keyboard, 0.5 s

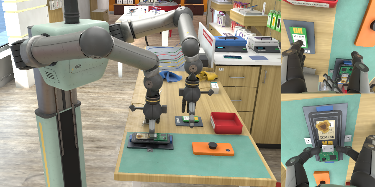R 48 610 1080, 0 100 -1, 6 1 100, 36, tips 0 -28 129, 23 100 131, 0 26 130, -23 100 131. L 219 572 1168, 0 100 0, -6 0 -100, 126, tips 0 76 144, 23 -74 146, 0 -74 147, -23 -74 146. Base. Camera 651, 0 37 93, 100 0 0

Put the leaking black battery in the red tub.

R> f9
